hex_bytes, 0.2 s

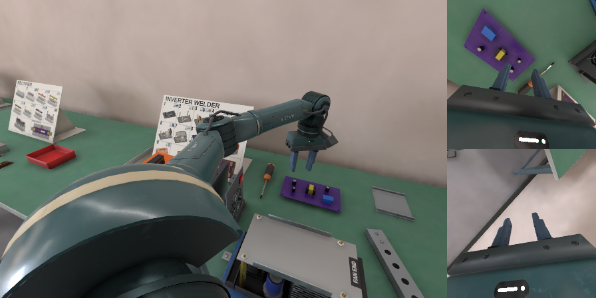R 428 245 -342, 38 91 17, 71 -40 58, 43. L 251 384 559, -1 100 -1, -99 -1 -11, 44. Base. Head 64 30. Camera 1315, 0 49 87, 100 0 0

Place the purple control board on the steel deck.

8008008008008008009AC7C367D9448117FAB2A996800800800800800
